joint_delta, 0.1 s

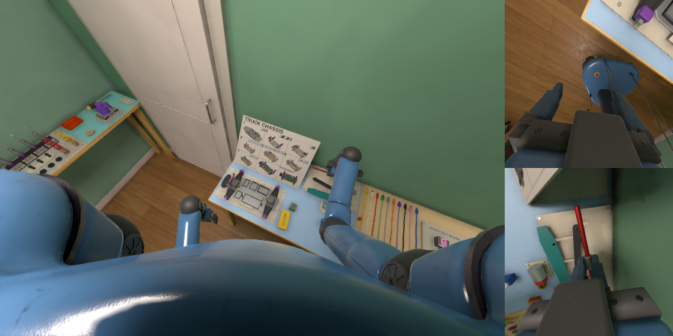R joints 16 16 84 0 -89 -90, 557 -357 942, 18 -5 -98, 94 -29 19, 13. L joints 11 -29 122 0 -93 -11, 255 250 904, 0 0 -100, 0 -100 0, 94. Torso joints 818. Base. Camera 96 7 1727, 49 5 -87, 11 -99 0

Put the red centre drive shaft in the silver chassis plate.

R471425624494434528487 L501500500500500499500 B500500500
